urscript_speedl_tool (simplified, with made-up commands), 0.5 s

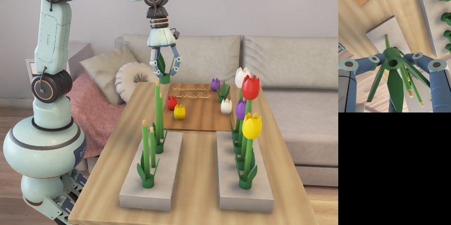R -20 366 1043, 9 98 -15, 41 -18 -89, 35, tips 0 -27 146, 22 13 146, -22 13 145. Base. Camera 665, -1 45 89, 100 1 0

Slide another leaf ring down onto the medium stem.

speedl(in_tool([-0.041, 0.020, 0.033, 0.00, -0.01, 0.05]), a=5)
rq_move(218)
set_thumb([0.000, 0.000, 0.000])
set_index([0.000, 0.000, 0.000])
set_middle([0.000, 0.000, 0.000])
set_base([0.000, 0.000, 0.000])
